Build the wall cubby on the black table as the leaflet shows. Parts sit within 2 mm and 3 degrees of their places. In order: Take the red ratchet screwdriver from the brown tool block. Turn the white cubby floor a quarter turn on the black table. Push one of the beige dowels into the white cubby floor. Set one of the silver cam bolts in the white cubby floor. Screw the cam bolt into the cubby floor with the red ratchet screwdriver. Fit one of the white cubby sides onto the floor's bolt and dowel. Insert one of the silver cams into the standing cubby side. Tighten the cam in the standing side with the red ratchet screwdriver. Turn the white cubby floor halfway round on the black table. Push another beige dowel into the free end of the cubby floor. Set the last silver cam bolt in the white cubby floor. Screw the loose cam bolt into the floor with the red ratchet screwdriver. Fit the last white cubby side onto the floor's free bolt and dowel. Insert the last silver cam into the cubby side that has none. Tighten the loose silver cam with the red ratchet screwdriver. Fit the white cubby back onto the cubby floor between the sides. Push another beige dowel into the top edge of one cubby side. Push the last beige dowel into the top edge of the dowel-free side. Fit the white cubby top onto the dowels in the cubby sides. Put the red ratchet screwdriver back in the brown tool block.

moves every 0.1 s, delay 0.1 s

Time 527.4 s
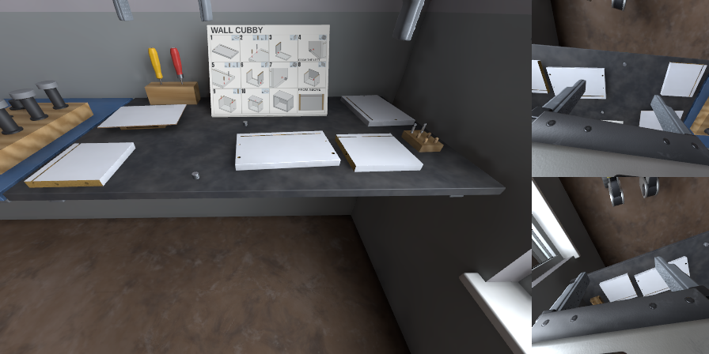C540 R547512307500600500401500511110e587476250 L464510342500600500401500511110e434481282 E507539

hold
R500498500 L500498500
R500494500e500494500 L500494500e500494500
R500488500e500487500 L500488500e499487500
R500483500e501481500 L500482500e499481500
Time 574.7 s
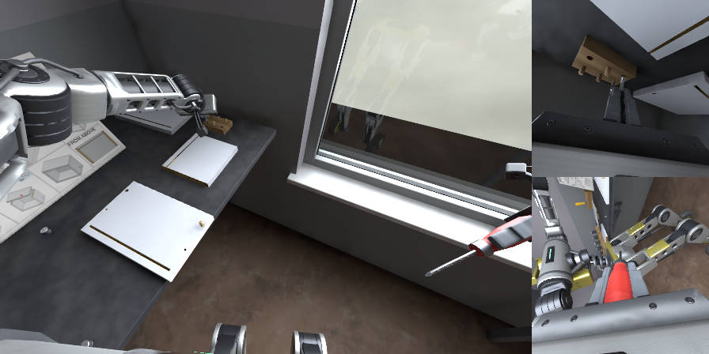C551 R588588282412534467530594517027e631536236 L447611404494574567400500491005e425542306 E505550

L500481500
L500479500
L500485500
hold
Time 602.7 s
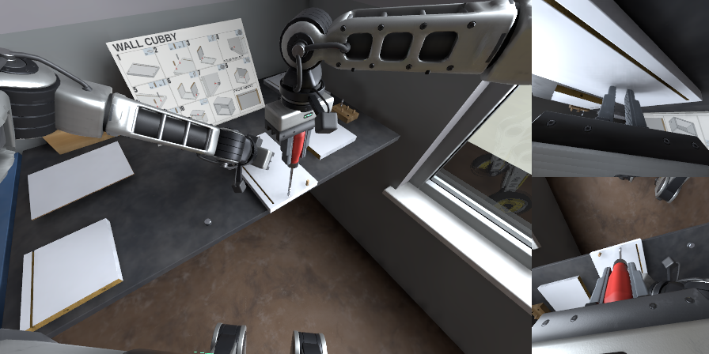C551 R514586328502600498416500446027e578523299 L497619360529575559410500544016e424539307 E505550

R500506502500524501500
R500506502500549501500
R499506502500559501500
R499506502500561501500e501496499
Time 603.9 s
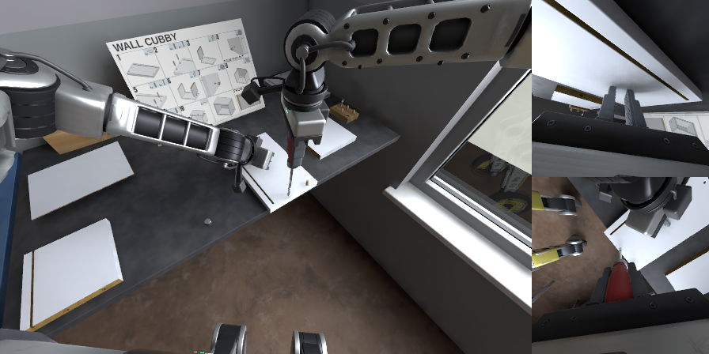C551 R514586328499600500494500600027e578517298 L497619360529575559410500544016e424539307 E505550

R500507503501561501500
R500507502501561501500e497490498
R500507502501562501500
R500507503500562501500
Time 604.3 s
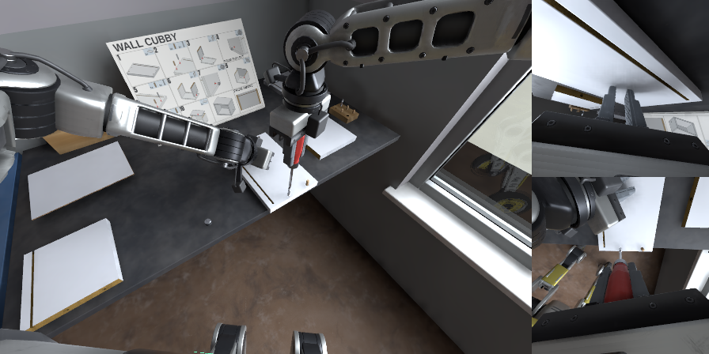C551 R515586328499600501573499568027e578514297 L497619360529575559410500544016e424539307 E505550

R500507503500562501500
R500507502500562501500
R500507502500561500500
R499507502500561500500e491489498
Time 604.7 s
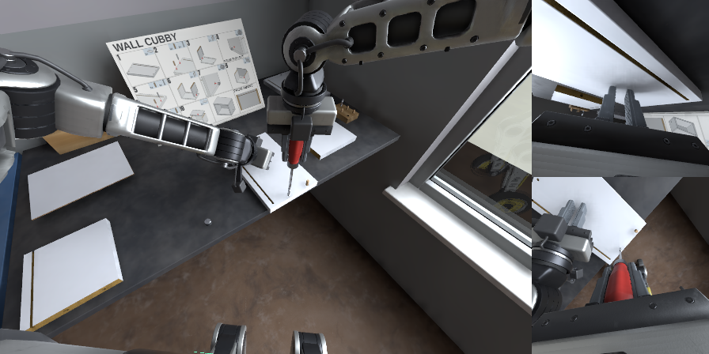C551 R515586328501600502600500498027e575510296 L497619360529575559410500544016e424539307 E505550

R500507502500562501500e490489498
R500507502500562501500
R500507502500562501500
R499507502500553501500
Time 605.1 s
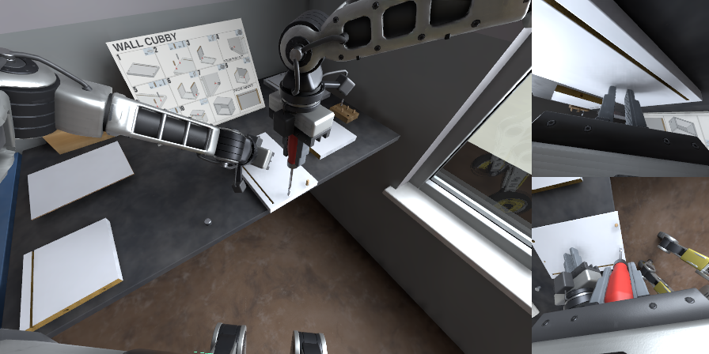C551 R515586328502600501553500415027e572505295 L497619360529575559410500544016e424539307 E505550

R499507502500513501500
R499507502500469501500
R500507502500445501500
R500507502500440501500
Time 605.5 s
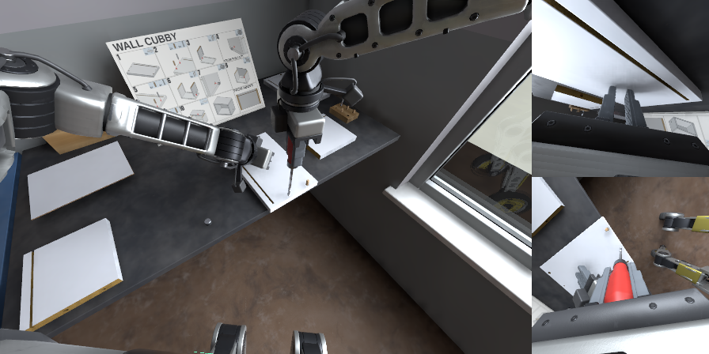C551 R515586328503600500525500403027e571504295 L497619360529575559410500544016e424539307 E505550

R500507502499439501500
R500506502500439501500
R500506502500439501500e508511502
R500506503500439501500e506510502
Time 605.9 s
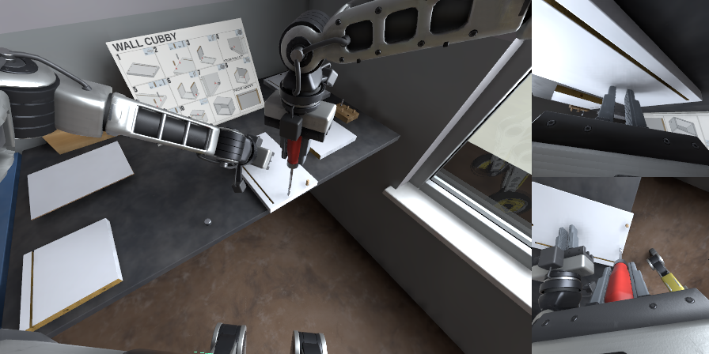C551 R514586328502600502590499456027e575509296 L497619360529575559410500544016e424539307 E505550

R500506503500439501500e506510502
R500506503500439501500
R500506503500439501500
R500506503500439501500
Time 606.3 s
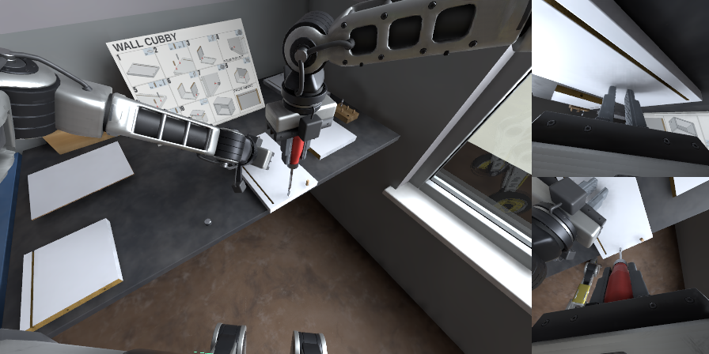C551 R514587328500600501586500550027e577512297 L497619360529575559410500544016e424539307 E505550

R500506503501439501500
R499506502501439501500
R499506503501439501500
R499506503500439501500e500508502
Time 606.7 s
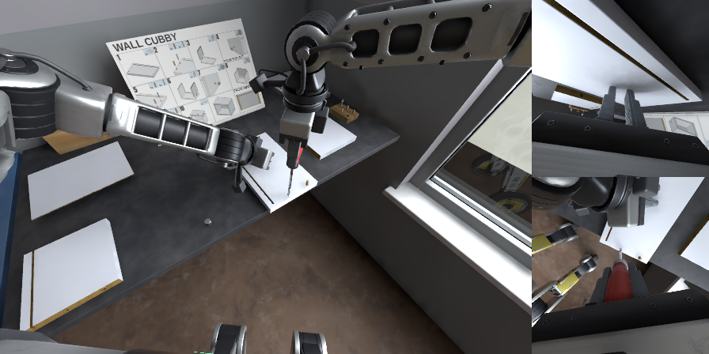C551 R514587328499600500527500596027e579517298 L497619360529575559410500544016e424539307 E505550

R500506503500439501500e501507501
R500506502501439501500e502508501
R500506503501439501500e502508501
R500506503500439501500
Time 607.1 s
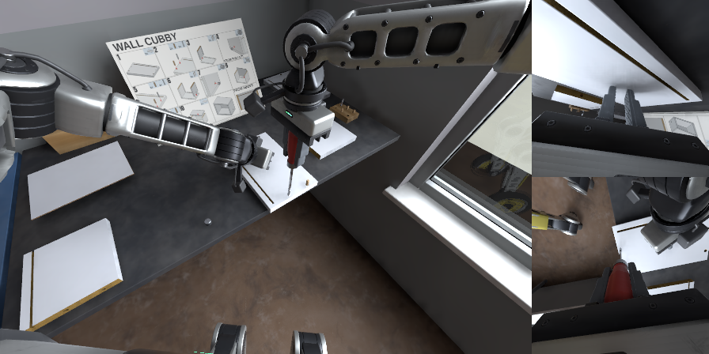C551 R514586328499600499434501575027e579519298 L497619360529575559410500544016e424539307 E505550

R499506503500439501500
R499506503501439501500
R499506503501439502500
R500506503500443502500
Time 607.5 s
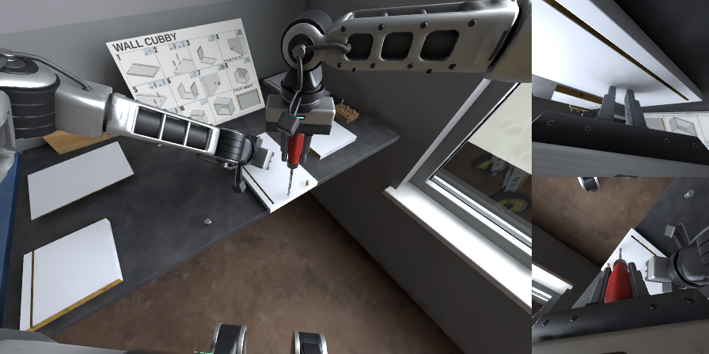C551 R514587328501600498400501497027e578522299 L497619360529575559410500544016e424539307 E505550

R499506503500463501500
R499506502501485501500
hold
hold
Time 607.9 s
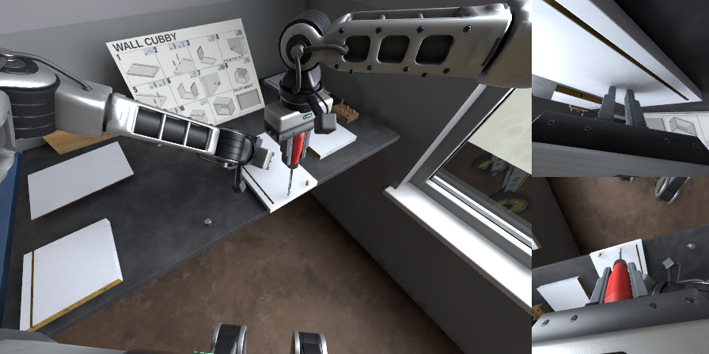C551 R514587328502600498416501446027e578524299 L497619360529575559410500544016e424539307 E505550

R499506503500524502500e502498499
R499507503500549501500e501496499
R499507503500560501500e501496499
R499507503501561501500
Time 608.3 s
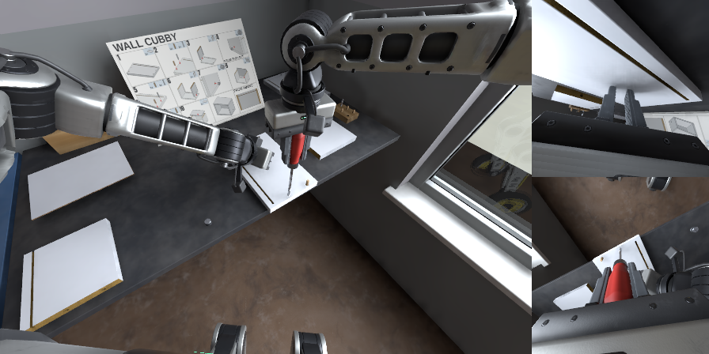C551 R514587328501600498406500466027e578523299 L497619360529575559410500544016e424539307 E505550

R499507503501561501500
R500507503501561501500
R500507503501562502500
R500507503501562502500
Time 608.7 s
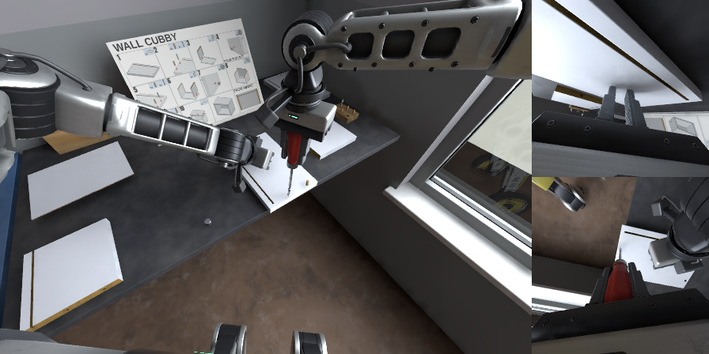C551 R514587328500600498419501559027e578521299 L497619360529575559410500544016e424539307 E505550

R500507503500562501500e499493499
R499507503500562501500
R500507502501562501500
R500507502501561501500
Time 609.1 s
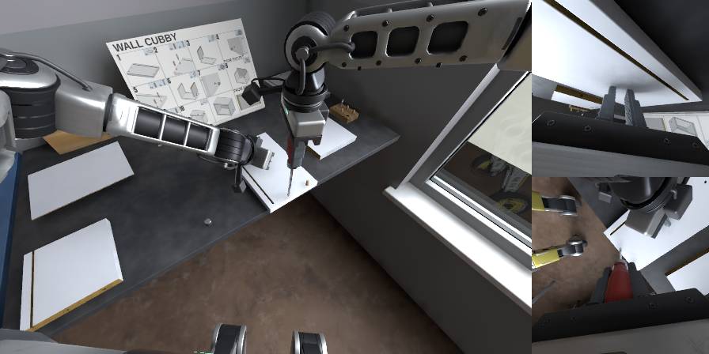C551 R514587328499600500494500600027e579518298 L497619360529575559410500544016e424539307 E505550

R500507503500561501500
R500507503500562501500e496492499
R500507502500562501500e494490499
R500507502500562501500
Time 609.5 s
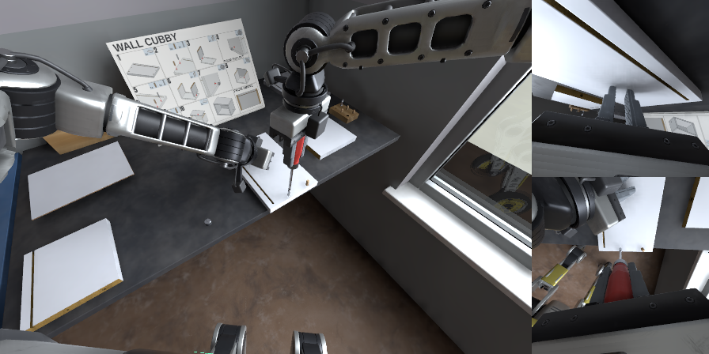C551 R515587328499600501573500568027e578514297 L497619360529575559410500544016e424539307 E505550

R500507502500562501500
R499507502500562500500
R499507502500562500500
R500507502500562501500
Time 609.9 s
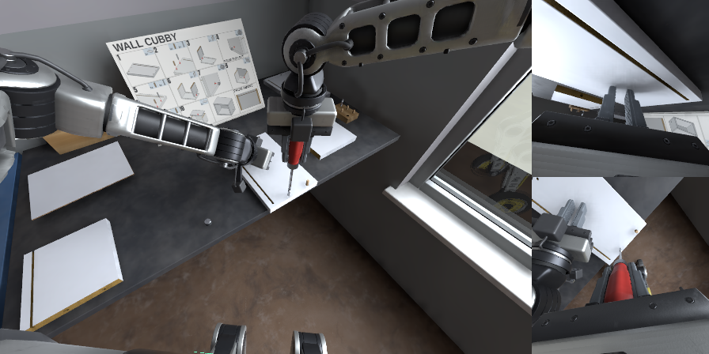C551 R515587328501600502599499487027e575510297 L497619360529575559410500544016e424539307 E505550

R500507502500562501500
R499507501500562501500e491490498
R499507501500562501500e490488497
R499507502500554501500
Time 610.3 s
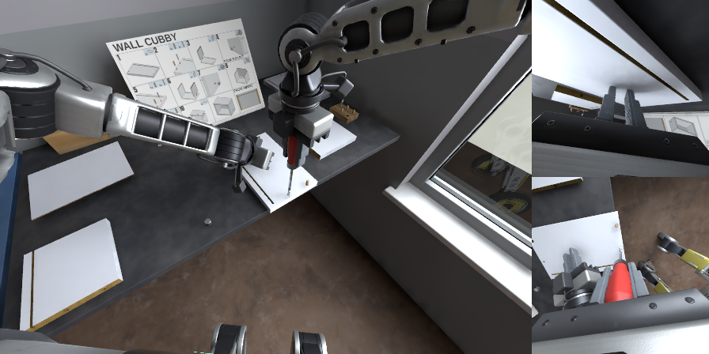C551 R515587328503600501553499415027e572506296 L497619360529575559410500544016e424539307 E505550

R499507502500513501500
R500507502500469501500
R500507502500445502500
R500507502499440502500
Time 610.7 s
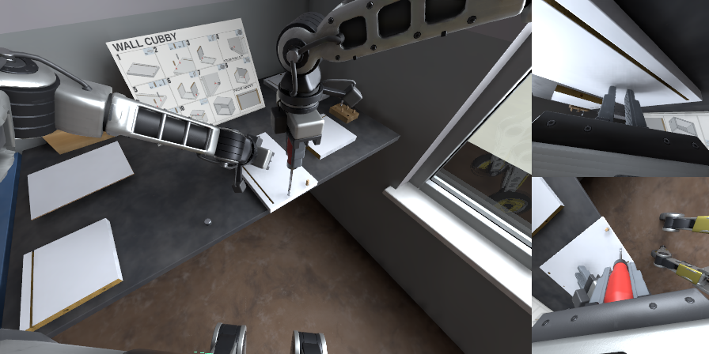C551 R514587328503600501534500406027e571504295 L497619360529575559410500544016e424539307 E505550

R500507502499439501500
R499507502500439501500
R500507502500439501500
R500507502500439501500e507510502
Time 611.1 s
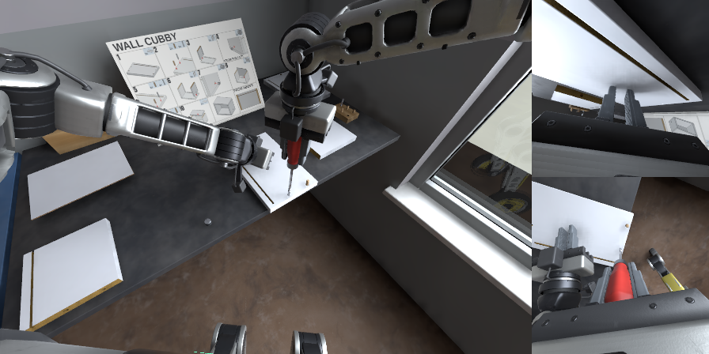C551 R515587328502600501590499456027e575509296 L497619360529575559410500544016e424539307 E505550

R500507502500439501500
R500507503500439501500
R500507503500439501500
R500507503500439501500
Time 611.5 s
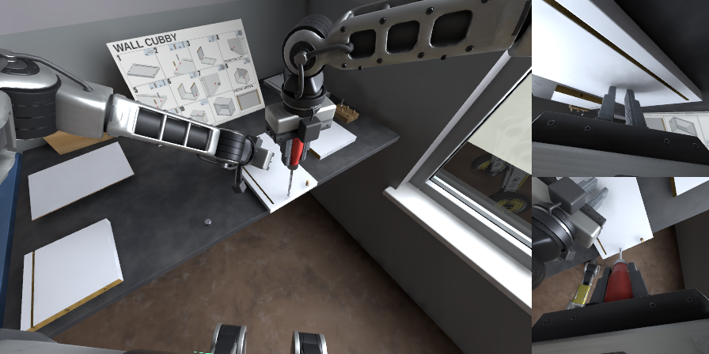C551 R514587328500600502586499550027e577514297 L497619360529575559410500544016e424539307 E505550

R500507503501439501500
R500507503501439501500
R500507503501439501500e502508501
R499507503501439501500e501507501
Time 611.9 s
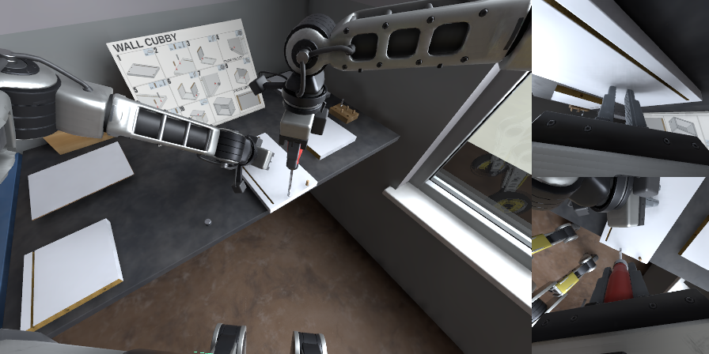C551 R514587328499600500516500599027e579518298 L497619360529575559410500544016e424539307 E505550

R499507503501439501500e501507501
R500507503501439501500
R500507503500439501500
R500507503500439501500
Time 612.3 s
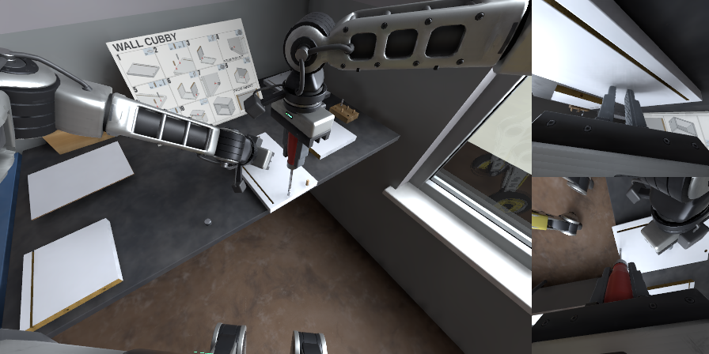C551 R514587328499600499434500575027e579520298 L497619360529575559410500544016e424539307 E505550

R499507503501439501500
R499507503501439501500
R499507503501439501500
R500507503500443502500e502504500
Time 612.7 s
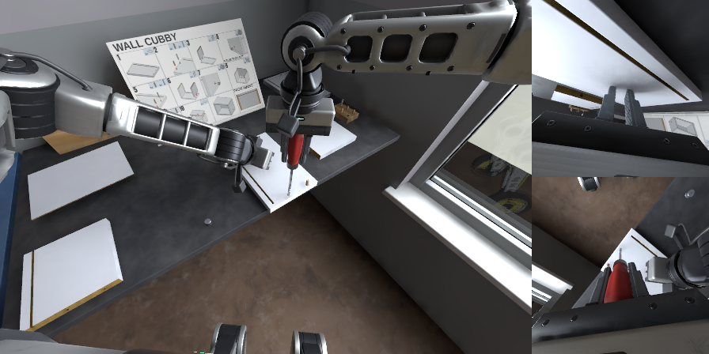C551 R514587328501600498400501497027e578523299 L497619360529575559410500544016e424539307 E505550

R500507503500463502500e501502500
R499507502501485501500e501502500
hold
hold
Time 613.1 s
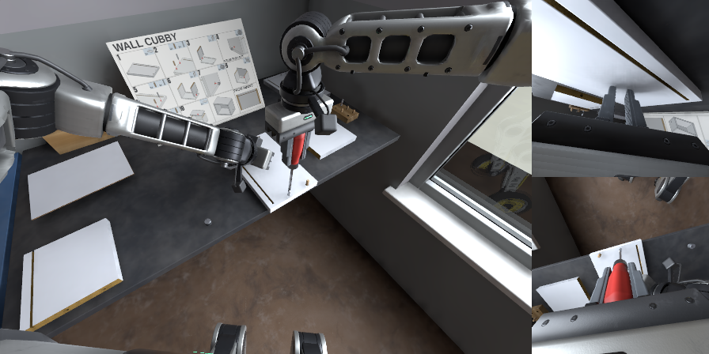C551 R514587328502600498416500446027e578523299 L497619360529575559410500544016e424539307 E505550

R499508503500521502500
R499510503500542502500
R499511503500551501500
R499511502500552501500
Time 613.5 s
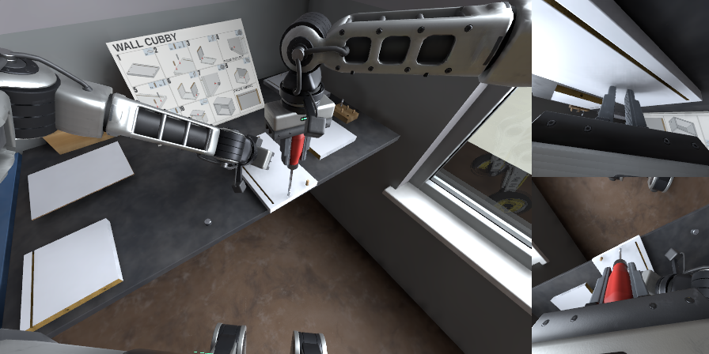C551 R514587328501600498404500472027e578523299 L497619360529575559410500544016e424539307 E505550

R500511502500553501500
R500511502501550502500e502497499
R500511502500539502500e502498499
R499511502500527501500
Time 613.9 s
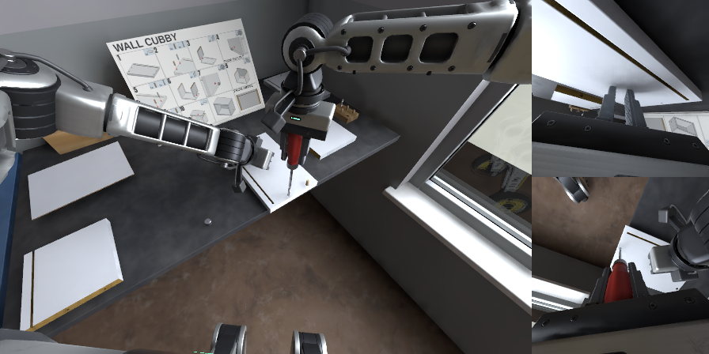C551 R514587328500600499410501543027e579522299 L497619360529575559410500544016e424539307 E505550

R499511502500520501500
R500511502500519502500
R500511502500519502500
R499511502500521502500
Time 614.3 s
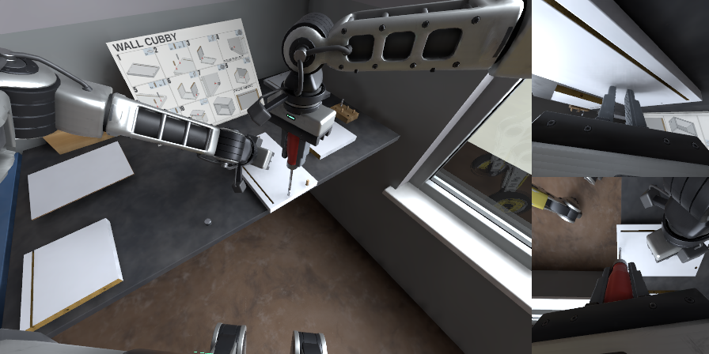C551 R514587328500600499428500569027e579520299 L497619360529575559410500544016e424539307 E505550

R499511502500532501500
R499511503500545501500
R500511503500552502500
R500511502500551502500
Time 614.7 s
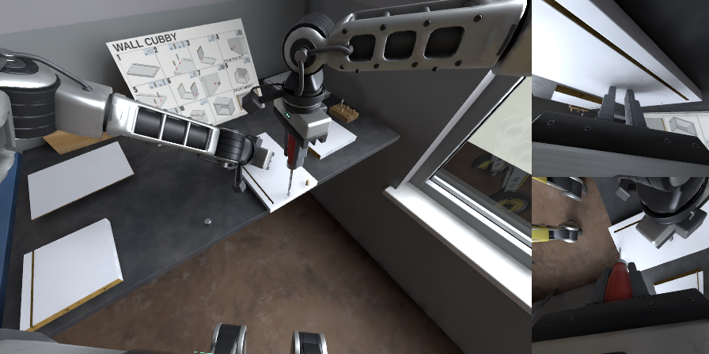C551 R514587328500600500465500594027e579519298 L497619360529575559410500544016e424539307 E505550

R500511502500539502500
R499511502500527501500e499498500
R500511502500520501500
R500511502500519501500
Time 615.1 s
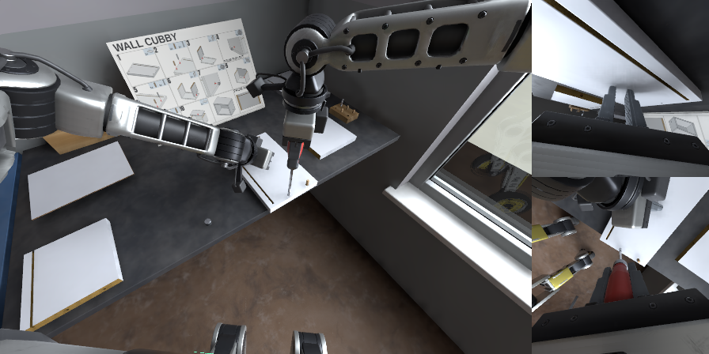C551 R514587328499600500520500598027e578518298 L497619360529575559410500544016e424539307 E505550

R500511502500519501500
R500511502500521501500
R500511502500532501500
R500511502500545501500
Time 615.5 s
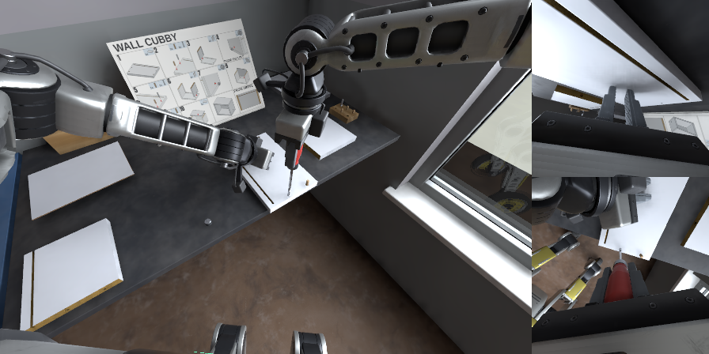C551 R514588328499600501541500591027e578517298 L497619360529575559410500544016e424539307 E505550

R500512502500552501500
R500512502500551501500
R500512501500539501500e496496500
R500512501499527501500
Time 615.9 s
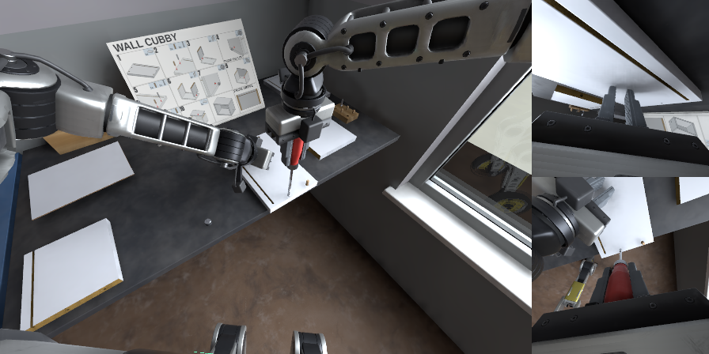C551 R514588328500600502591499542027e577515298 L497619360529575559410500544016e424539307 E505550

R500512501499520501500
R501512501499519501500
R500512501499519501500
R500512501499519501500
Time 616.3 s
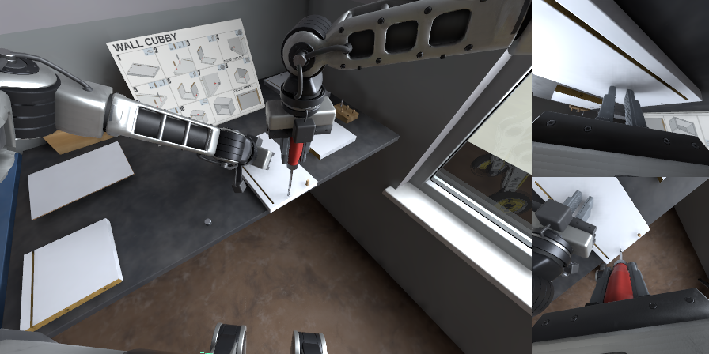C551 R514588328500600503599499511027e576512297 L497619360529575559410500544016e424539307 E505550

R500512501499518501500
R500512501499518501500
R500512501499519501500
R500512501499519501500
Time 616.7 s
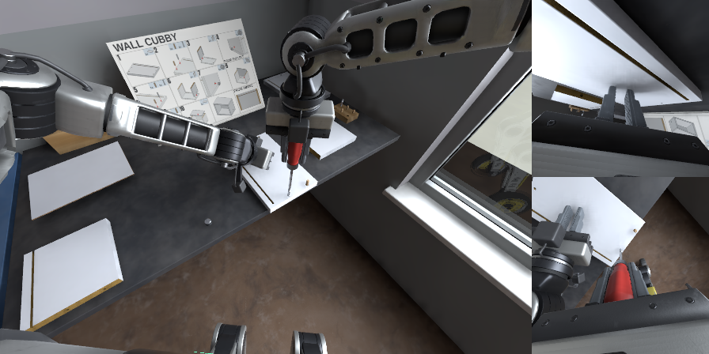C551 R514588328501600503599499487027e575511297 L497619360529575559410500544016e424539307 E505550

R500512501499519501500
R500512501499519501500
R500512501499519501500
R500512500499518501500
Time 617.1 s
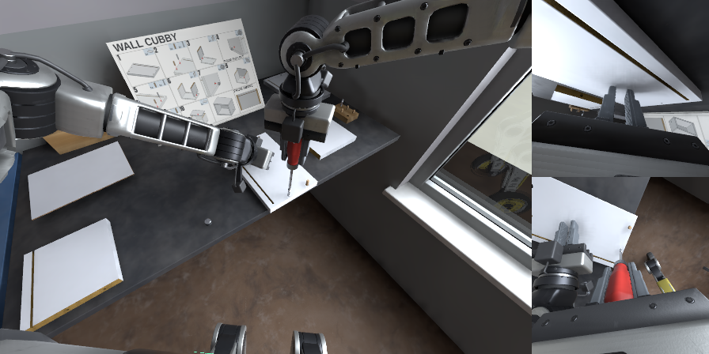C551 R514588328502600502594499465027e575510297 L497619360529575559410500544016e424539307 E505550

R500512500499518502500
R499512500499519502500
R499512501499519501500
R499512501499521501500
